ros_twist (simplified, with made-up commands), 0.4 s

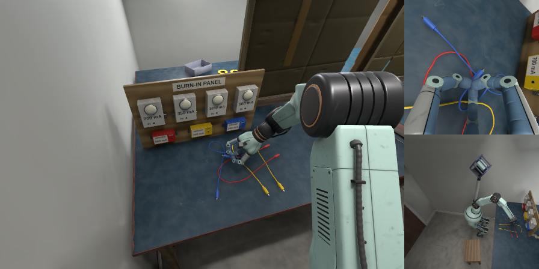R 502 -68 816, 17 56 -81, 98 -15 10, 1, tips 0 -8 132, 6 4 129, -7 7 133. Base. Head -16 43. Camera 62 187 1408, 70 -20 -68, -28 -96 0

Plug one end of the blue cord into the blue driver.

twist: {linear: {x: 0.089, y: -0.160, z: 0.001}, angular: {x: 0.40, y: 0.32, z: -1.63}}
gripper: {position: 0.000}
thumb: {thumb_x: 0.000, thumb_y: 0.003, thumb_z: -0.002}
index: {index_x: -0.003, index_y: -0.003, index_z: -0.005}
middle: {middle_x: 0.003, middle_y: -0.002, middle_z: -0.004}
cmd_vel: {linear: {x: 0.000, y: 0.000}, angular: {z: 0.000}}
head: {pan: 0.00, tilt: 0.00}
